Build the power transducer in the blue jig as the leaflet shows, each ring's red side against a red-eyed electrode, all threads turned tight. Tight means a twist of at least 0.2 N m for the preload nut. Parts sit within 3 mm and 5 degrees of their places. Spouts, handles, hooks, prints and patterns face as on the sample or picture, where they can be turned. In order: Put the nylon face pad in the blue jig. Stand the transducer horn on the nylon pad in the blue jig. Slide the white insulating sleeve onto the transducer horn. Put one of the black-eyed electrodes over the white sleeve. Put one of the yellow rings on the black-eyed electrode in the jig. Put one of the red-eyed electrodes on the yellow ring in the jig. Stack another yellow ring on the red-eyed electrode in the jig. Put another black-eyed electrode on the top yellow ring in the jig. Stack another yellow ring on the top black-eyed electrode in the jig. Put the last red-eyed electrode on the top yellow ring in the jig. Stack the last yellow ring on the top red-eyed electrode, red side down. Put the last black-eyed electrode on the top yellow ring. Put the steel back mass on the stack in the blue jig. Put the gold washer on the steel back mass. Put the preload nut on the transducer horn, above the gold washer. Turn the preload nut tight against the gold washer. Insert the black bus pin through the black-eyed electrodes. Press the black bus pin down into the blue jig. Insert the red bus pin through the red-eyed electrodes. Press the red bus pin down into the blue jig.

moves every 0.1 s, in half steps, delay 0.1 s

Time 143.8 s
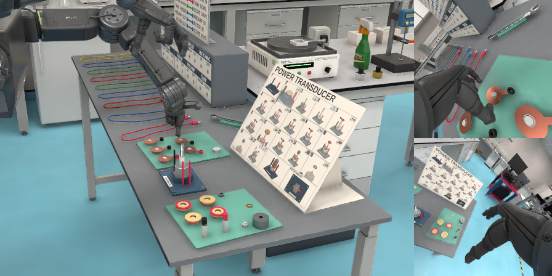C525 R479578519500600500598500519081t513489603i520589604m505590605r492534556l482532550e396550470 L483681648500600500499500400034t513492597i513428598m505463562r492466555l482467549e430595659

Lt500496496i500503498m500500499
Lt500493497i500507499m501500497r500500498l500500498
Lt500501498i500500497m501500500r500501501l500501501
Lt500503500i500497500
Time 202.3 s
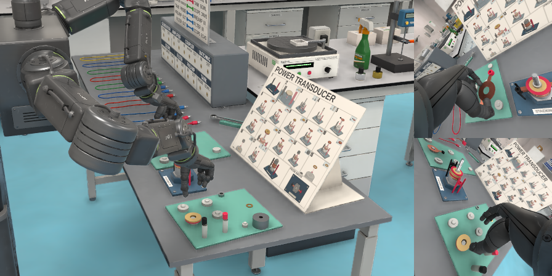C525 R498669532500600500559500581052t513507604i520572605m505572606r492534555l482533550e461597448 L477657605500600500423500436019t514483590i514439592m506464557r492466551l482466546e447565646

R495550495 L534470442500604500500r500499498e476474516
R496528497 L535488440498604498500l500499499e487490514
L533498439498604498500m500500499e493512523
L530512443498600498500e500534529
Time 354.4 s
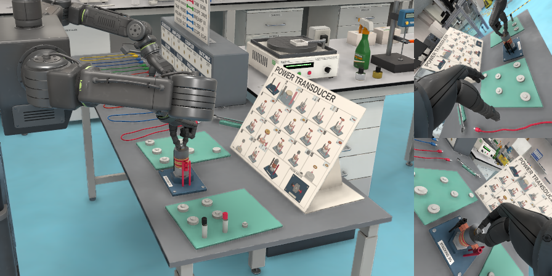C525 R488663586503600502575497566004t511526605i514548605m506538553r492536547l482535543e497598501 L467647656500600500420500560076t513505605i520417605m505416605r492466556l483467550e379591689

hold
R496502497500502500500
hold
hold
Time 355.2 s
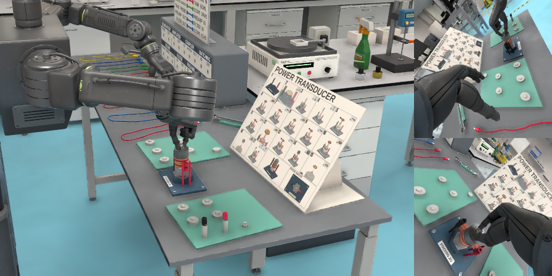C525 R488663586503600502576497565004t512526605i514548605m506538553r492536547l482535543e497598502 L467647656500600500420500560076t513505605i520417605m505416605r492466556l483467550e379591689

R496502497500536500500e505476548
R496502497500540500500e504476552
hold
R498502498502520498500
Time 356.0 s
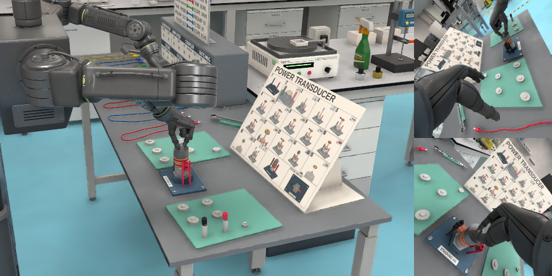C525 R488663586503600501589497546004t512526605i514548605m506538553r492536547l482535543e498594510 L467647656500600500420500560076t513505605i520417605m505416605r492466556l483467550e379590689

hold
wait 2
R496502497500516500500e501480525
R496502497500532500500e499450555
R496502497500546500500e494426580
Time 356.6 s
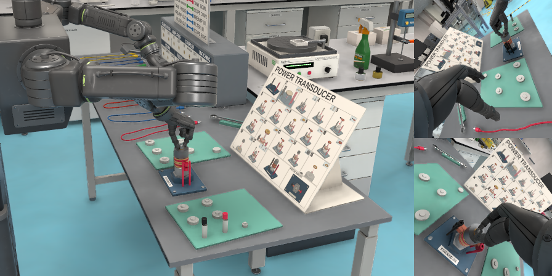C525 R488663586503600501591497541004t512526605i514548605m506538553r492536547l482535543e498592512 L467647656500600500420500560076t513505605i520417605m505416605r492466556l483467550e379591689

R498500498500548500500e486420589
R498500498500538498500
hold
Re493484525
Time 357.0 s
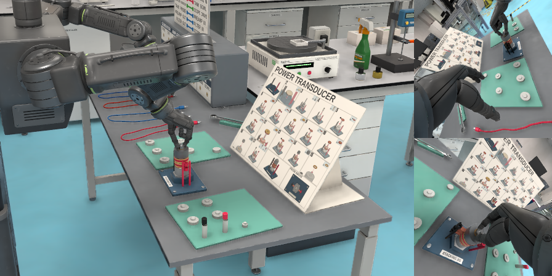C525 R488663586503600501597497523004t509526605i515547605m506538553r492536547l482535543e496583522 L467647656500600500420500560076t513505605i520417605m505416605r492466556l483467550e379591689

hold
hold
R498500498500502500500
hold
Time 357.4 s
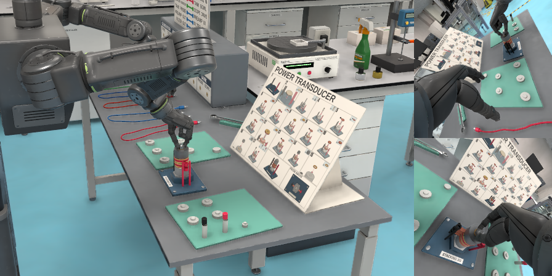C525 R488663586503600501598497520004t509526605i515547605m506538553r492536547l482535543e496581524 L467647656500600500420500560076t513505605i520417605m505416605r492466556l483467550e379591689

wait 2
R499500496500514500500e494488521
R499500496500524500500e489478536
R499500496500524500500
hold
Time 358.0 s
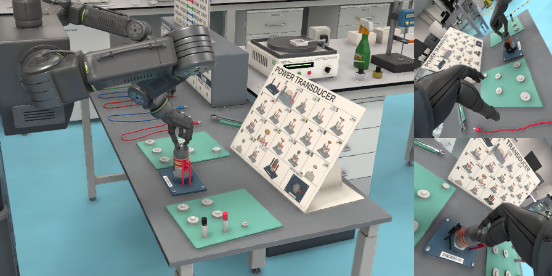C525 R488663586503600500599497516004t509526605i515547605m506538553r492536547l482535543e495579526 L467647656500600500420500560076t513505605i520417605m505416605r492466556l483467550e379591689

hold
hold
hold
hold
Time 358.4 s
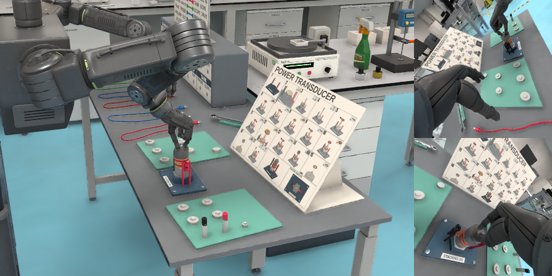C525 R488663586503600500599497510004t508526604i515547605m506538553r492536547l482535543e494578529 L467647656500600500420500560076t513505605i520417605m505416605r492466556l483467550e379591689

hold
hold
hold
Rt513497500i500495497
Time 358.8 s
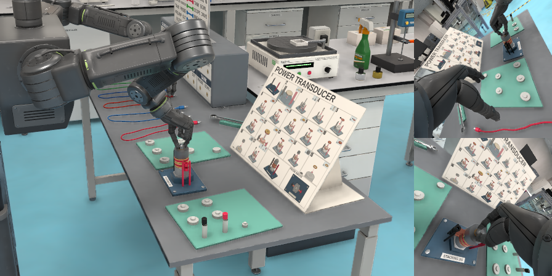C525 R488663586503600500600497509004t509526604i515547605m506538553r492536547l482535543e494578529 L467647656500600500420500560076t513505605i520417605m505416605r492466556l483467550e379591689

Rt513481499i498507500
Rt514481499
Rt512486498i498507500
Rt502493499i499507499
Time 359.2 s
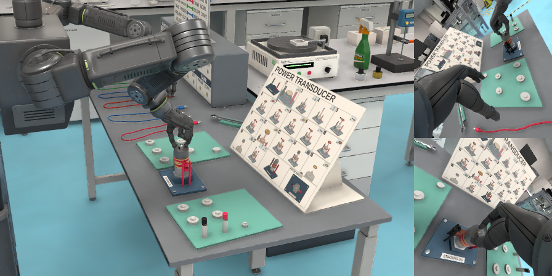C525 R488663586503600500600497509019t520514604i513552605m506538553r492536547l482535543e494578529 L467647656500600500420500560076t513505605i520417605m505416605r492466556l483467550e379591689

Rt496503501i499507499
Rt494507502i502506501
Rt495508501i504503501
Rt498506500
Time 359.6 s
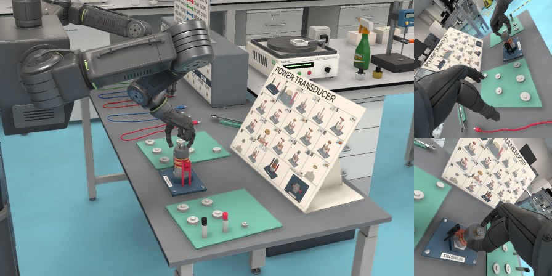C525 R488663585503600500600497509025t519512605i513561605m506538553r492536547l482535543e494578529 L467647656500600500420500560076t513505605i520417605m505416605r492466556l483467550e379591689

Ri503499500
hold
hold
R498498498500486500500t495504500i496498500m499499510r500498509l501498507e493480503
R498498498500468500500
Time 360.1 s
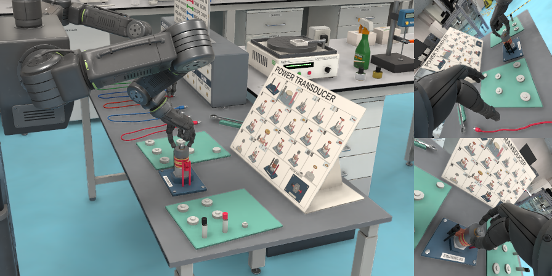C525 R488663585503600500600497509020t517516604i517560605m506538553r492536547l482535543e494577529 L467647656500600500420500560076t513505605i520417605m505416605r492466556l483467550e379591689

R498496498500438500500t496504500i496498500e497466465
R498496498500418500500t499501500i499500500m500500502l500500502
R497498495502420500500t500510498i500491498m500500499r500500499l500500499e506490430
R497500495502436500500t500502500i500498500m501500500r500499500l500500501e509510433
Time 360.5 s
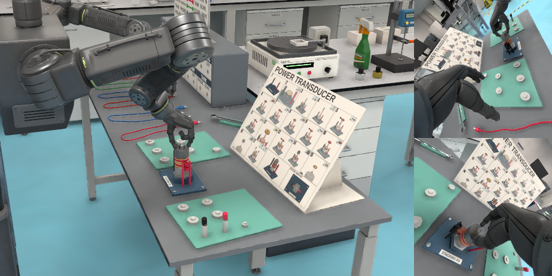C525 R488663586503600500594497533015t513520605i513559605m505536562r492534555l482533550e494573525 L467647656500600500420500560076t513505605i520417605m505416605r492466556l483467550e379591689

Rt500508498i501492498r500500499l500500499e511522447
R498502498500480500500t502518494i503483494m500500498r500500498l500500498
Rt499497501i499502501m500500501r500500501l500500501
Rl500500501
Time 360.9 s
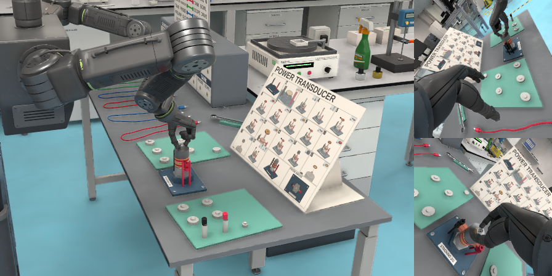C525 R488663586502600502582497558004t513527603i514551604m506536562r492534554l482533549e495575516 L467647656500600500420500560076t513505605i520417605m505416605r492466556l483467550e379591689

Rt499493502i498506502r500500502
hold
Rt500495501i500501500
Rt500495500
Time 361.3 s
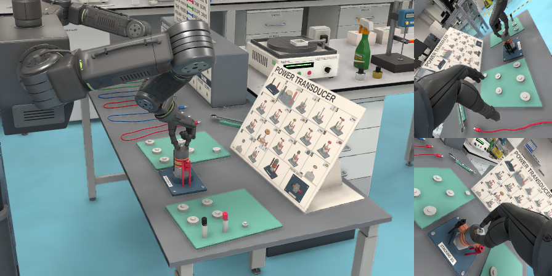C525 R488663586502600501581497559010t512524605i512557606m506536563r492534556l482533550e495575516 L467647656500600500420500560076t513505605i520417605m505416605r492466556l483467550e379591689

Rt500502500i500495499
Rt500505500i500494500
Rt500505500
Rt500505500i501495500
Rt500505500i500499500
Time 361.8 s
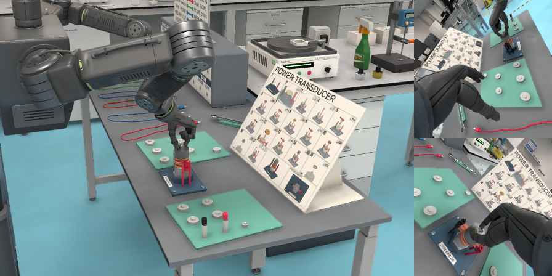C525 R488663586502600501581497559006t512526605i513553606m506536563r492534556l482533550e495575516 L467647656500600500420500560076t513505605i520417605m505416605r492466556l483467550e379591689

Rt500506500
Rt501515495i502484494m500500498r500500499l500500499
Rt504528487i506471486m500500497r500500497l501500498
Rt506536478i509462476
Rt505536479m500500497l501500498
Rt505536479m500500497r500500498l501500498
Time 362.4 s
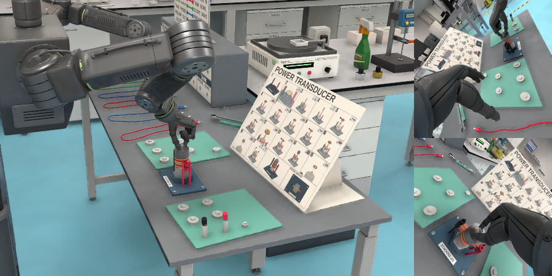C525 R488663586502600501581497559002t513529604i513550605m506537559r492533553l483533548e495575516 L467647656500600500420500560076t513505605i520417605m505416605r492466556l483467550e379591689

Rr500500498
Rm500500497r500500498l500500498
hold
Rm500500497r500500498l500500498
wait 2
R500500498500520500500m500501498r500501498l500501499
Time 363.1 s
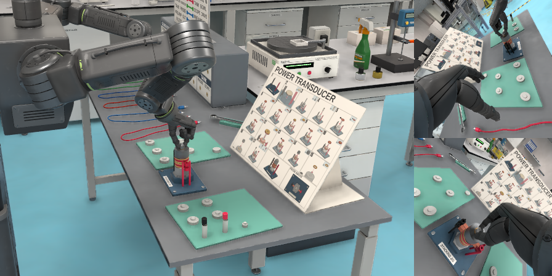C525 R488663586502600502581497559002t513529604i513550605m506537555r492533550l482533545e495575516 L467647656500600500420500560076t513505605i520417605m505416605r492466556l483467550e379591689

R500500498500540500500
R498500498500556500500e502516543
R498500498500558500500e495500556
R500500498500544498500
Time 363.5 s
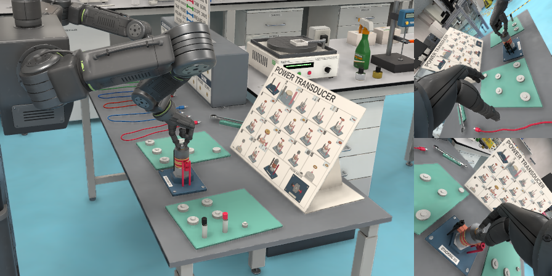C525 R488663586502600501592497539002t509529604i513550605m506538553r492534548l482534544e495577521 L467647656500600500420500560076t513505605i520417605m505416605r492466556l483467550e379591689

R501500496t509536479r499501499l500501499
R499500496500512498500
Rt512536479
hold
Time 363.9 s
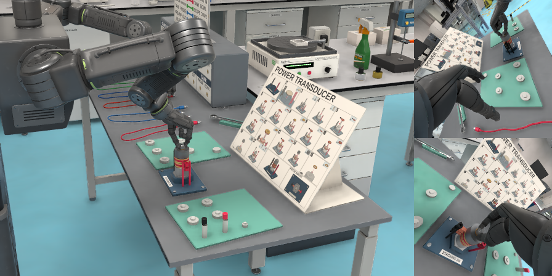C525 R488663586503600501596497528002t507529604i514550605m506538553r491535547l482535543e495577525 L467647656500600500420500560076t513505605i520417605m505416605r492466556l483467550e379591689

hold
hold
Rt513536479i508464478r500501499
hold
hold
R501500496t518535478i507464477r500501500
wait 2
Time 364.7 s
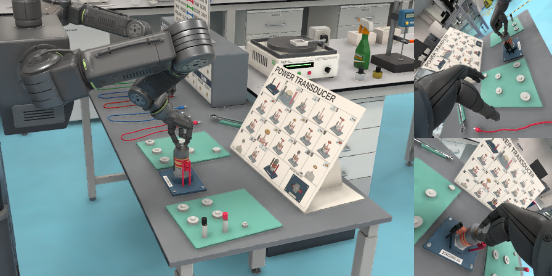C525 R488663586503600501596497528002t510529604i514550605m506538553r491536547l482535543e495577525 L467647656500600500420500560076t513505605i520417605m505416605r492466556l483467550e379591689

hold
hold
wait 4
R498500498500516500500e494486521
R498500498500530500500e488480538
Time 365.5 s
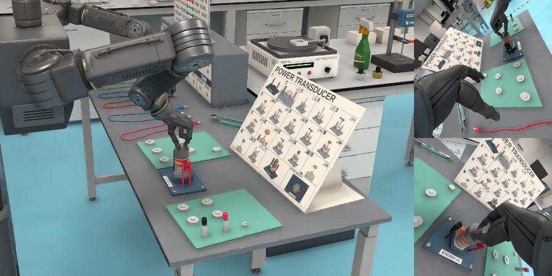C525 R488663586503600501596497528003t511529604i515550606m506538553r491536547l482535543e495577525 L467647656500600500420500560076t513505605i520417605m505416605r492466556l483467550e379591689

R500500498500540500500e484482550
R498500498500544500500e484484550
R498500498500534500500
hold
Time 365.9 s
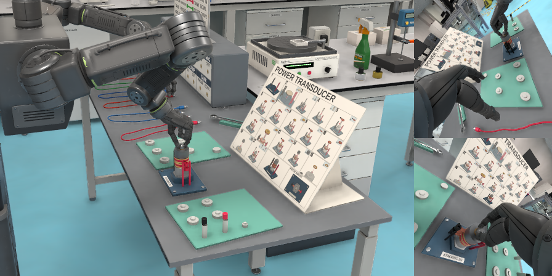C525 R488663586503600500599497512002t509529604i515550605m506538553r491536547l482535543e493574531 L467647656500600500420500560076t513505605i520417605m505416605r492466556l483467550e379591689

hold
hold
hold
hold
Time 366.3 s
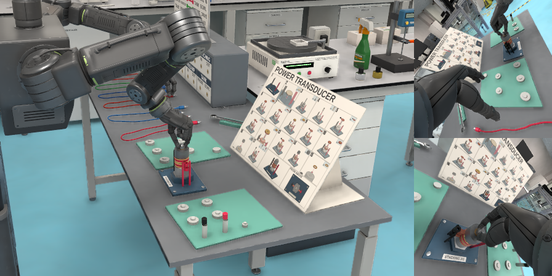C525 R488663586503600500600497504002t508529604i515549605m506538553r491536547l482535543e492573533 L467647656500600500420500560076t513505605i520417605m505416605r492466556l483467550e379591689

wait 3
Rt515501499i500491496
Rt514480500i498507500
hold
Rt514486498i498507499
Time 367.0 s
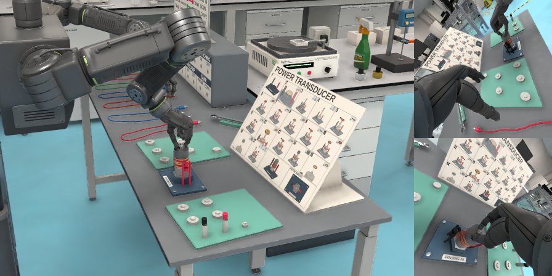C525 R488663586503600500600497503011t518521604i515551605m506538553r491536547l482535543e492573533 L467647656500600500420500560076t513505605i520417605m505416605r492466556l483467550e379591689

Rt507492499i499507499
Rt499501501i501508500
Rt494505502i503505501
Rt494507501i504501501
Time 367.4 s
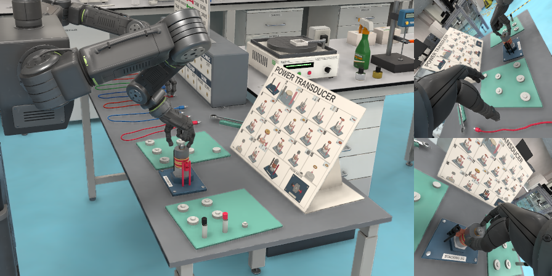C525 R488663585503600500600497503026t524510604i514561605m506538553r491536547l482535543e492573533 L467647656500600500420500560076t513505605i520417605m505416605r492466556l483467550e379591689

hold
hold
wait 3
R502500498
hold
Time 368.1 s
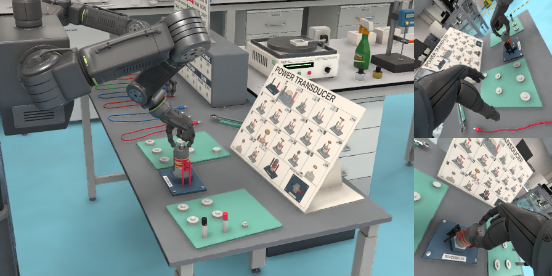C525 R488663586503600500600497503020t520516604i517560605m506538553r491536547l482535543e492573533 L467647656500600500420500560076t513505605i520417605m505416605r492466556l483467550e379591689

hold
hold
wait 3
Rt501504500i500496500
hold
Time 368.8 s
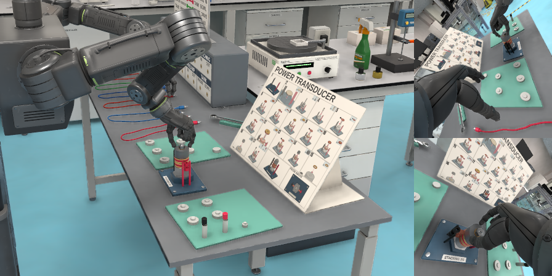C525 R488663586503600500600497503020t520516604i517560605m506538553r491536547l482535543e492573533 L467647656500600500420500560076t513505605i520417605m505416605r492466556l483467550e379591689

hold
Rt501503500
Rt502504500
Rt502505500
Rt502505500
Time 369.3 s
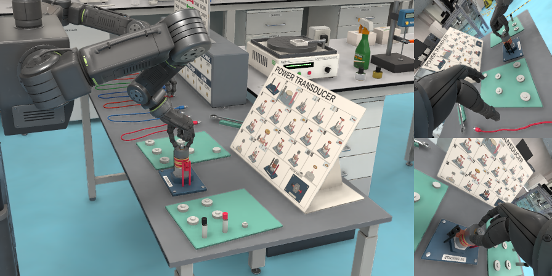C525 R488663586503600500600497503014t521520605i517556605m506538553r491536547l482535543e492573533 L467647656500600500420500560076t513505605i520417605m505416605r492466556l483467550e379591689

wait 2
Rt502502499
Rt503501498
Rt503500498
Rt503499498
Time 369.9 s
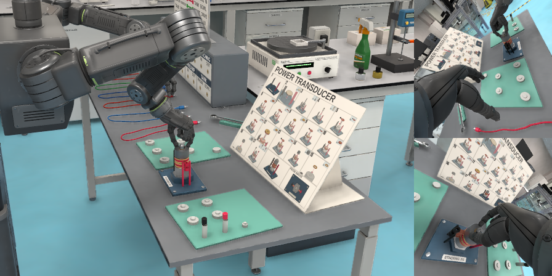C525 R488663586503600500600497503012t525522604i517556605m506538553r491536547l482535543e492573533 L467647656500600500420500560076t513505605i520417605m505416605r492466556l483467550e379591689

Rt499498500
R497498495500498500500t496498501
R497496495500482500500
R499496496500462500500t497500501e501482476
R500496498500430500500
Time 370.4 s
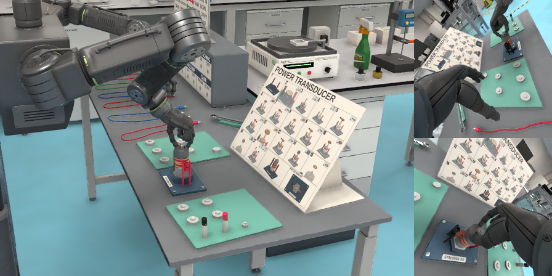C525 R488663586503600500600497505014t523520604i517556605m506538553r491536547l482535543e492573533 L467647656500600500420500560076t513505605i520417605m505416605r492466556l483467550e379591689

R501496496500408500500e509484422
R502498492500408500500t498502501e518508400
R505500487502422500500t499501500e519528394
R507502487502448500500e515536415
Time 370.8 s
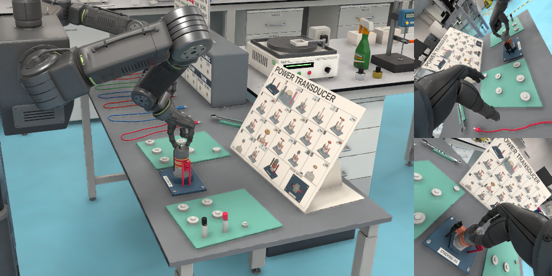C525 R488663586503600501590497543014t522521605i517556605m506538553r491536547l482535543e493571524 L467647656500600500420500560076t513505605i520417605m505416605r492466556l483467550e379591689

R505502487t500501500e510532441
R504502493e507522465
Rt498500500
Rt496499500
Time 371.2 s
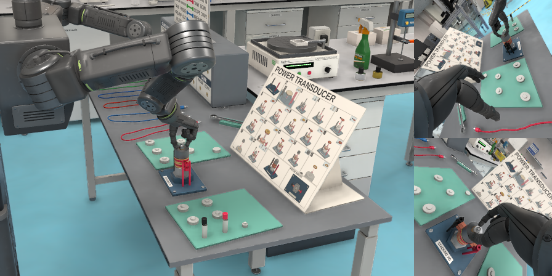C525 R489663584502600502578497562013t524522605i517556605m506538553r491536547l482535543e495575513 L467647656500600500420500560076t513505605i520417605m505416605r492466556l483467550e379591689

Rt496498500
Rt496497500
Rt497497500
Rt498497501
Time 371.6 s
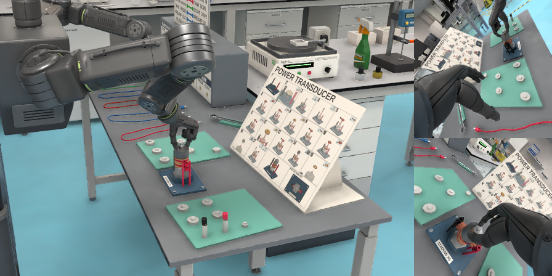C525 R489663584502600502578497563014t524521604i517556605m506538553r491536547l482535543e495576511 L467647656500600500420500560076t513505605i520417605m505416605r492466556l483467550e379591689

Rt501498501
R499500496503500496500t502499501
R497500495503500495500t502499501e504522491
R497502495505502493500t502500501e505534487
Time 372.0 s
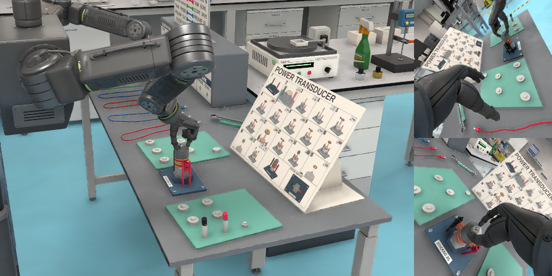C525 R489663584503600503578496563014t523520605i517556605m506538553r491536547l482535543e495576511 L467647656500600500420500560076t513505605i520417605m505416605r492466556l483467550e379591689

R497502495506502491500t502501500
Rt502500500
hold
Rt502500499
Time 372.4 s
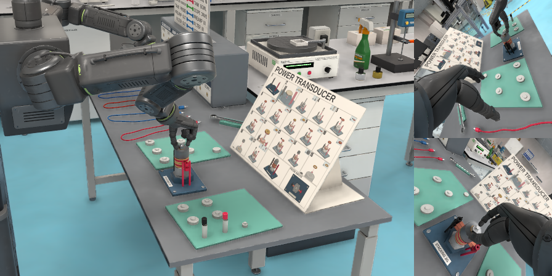C525 R489663584507600505577492563013t523521605i517556605m506538553r491536547l482535543e496580509 L467647656500600500420500560076t513505605i520417605m505416605r492466556l483467550e379591689

Rt502499499
Rt503499498
hold
Rt503498499
Rt502498501
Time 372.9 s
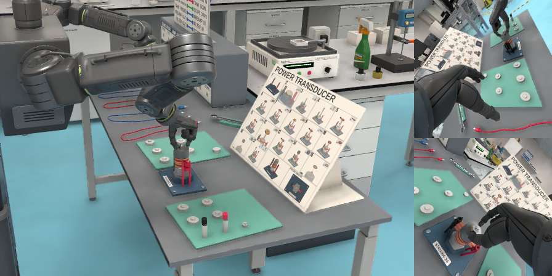C525 R489663584507600505577491563014t525521603i517556605m506538553r491536547l482535543e496580509 L467647656500600500420500560076t513505605i520417605m505416605r492466556l483467550e379591689

Rt501498502
Rt500498503
Rt499498503
Rt498497502
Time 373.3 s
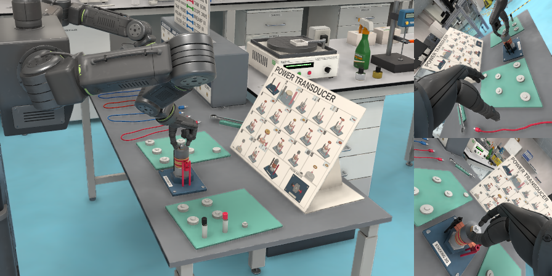C525 R489662584507600505577491563013t525521605i517556605m506538553r491536547l482535543e496580509 L467647656500600500420500560076t513505605i520417605m505416605r492466556l483467550e379591689

Rt497496501
Rt496495500
Rt496495499
Rt497495498
Rt497499499i500494500
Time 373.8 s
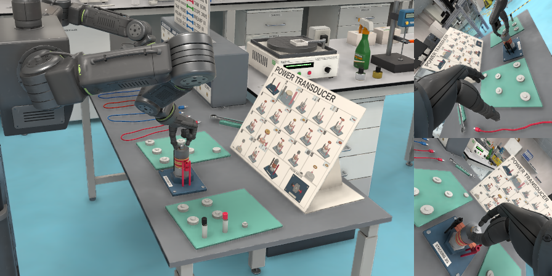C525 R489663584507600505578491563014t523521605i517556605m506538553r491536547l482535543e496580509 L467647656500600500420500560076t513505605i520417605m505416605r492466556l483467550e379591689

Rt501503500i500488497
Rt501515500i500487497
Ri500487495
Rt499512499i500486494
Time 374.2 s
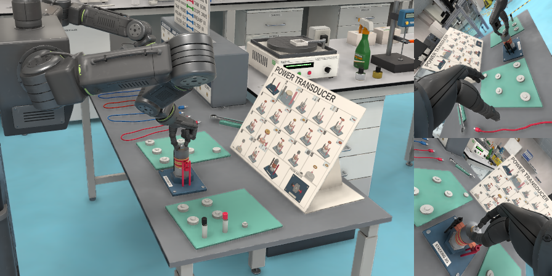C525 R489663584507600505578491562006t524525605i518550605m506538553r491536547l482535543e496580509 L467647656500600500420500560076t513505605i520417605m505416605r492466556l483467550e379591689

Rt497509499i499485494
Rt496509498i499485493
Rt495509498
Rt496510497i499490495
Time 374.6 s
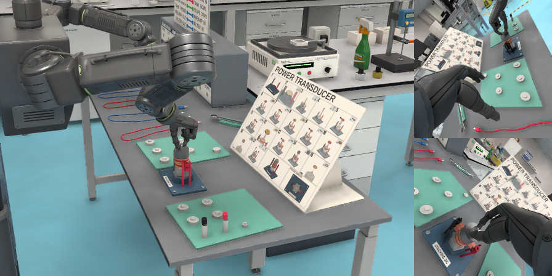C525 R489662584507600506578491562004t523525606i520546603m506538553r491536547l482535543e496580509 L467647656500600500420500560076t513505605i520417605m505416605r492466556l483467550e379591689

Rt495512497i497490495
Rt495513497
hold
hold
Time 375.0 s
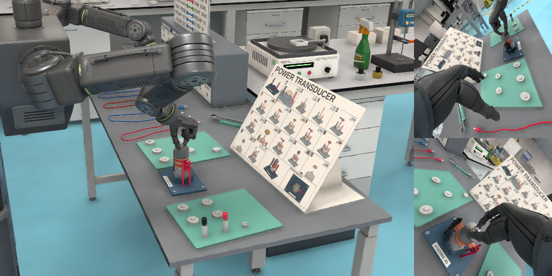C525 R489662584507600506578491562004t521526606i519546603m506538553r491536547l482535543e496580509 L467647656500600500420500560076t513505605i520417605m505416605r492466556l483467550e379591689

hold
Rt502488499i500507500
Rt503484498i499507500
Rt505485497i499508500
Rt505488497i499507499
Rt500495500i500507499
